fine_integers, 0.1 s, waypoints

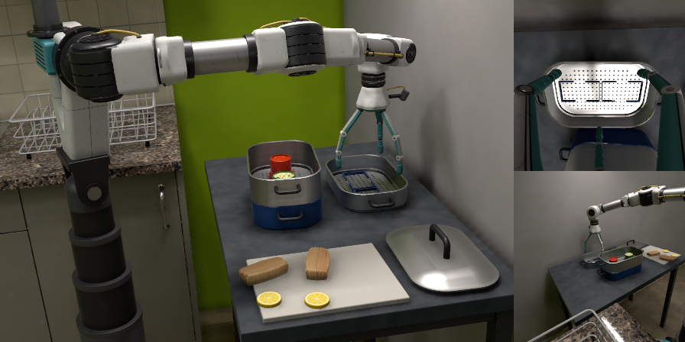R 707 -153 923, -1 0 -100, -78 -63 0, 166, tips 0 -89 199, 78 45 200, -78 45 200. Base. Camera -254 -1407 1527, 41 83 -37, 88 -47 -7
70679,-15287,92289,28351,-13519,-119,16610,0,-8931,19948,7763,4457,19961,-7760,4466,19967,0,0,0

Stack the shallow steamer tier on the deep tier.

70812,-15321,91670,28356,-13538,-17,16584,0,-8926,19953,7753,4456,19969,-7760,4453,19974,-1,-46,1
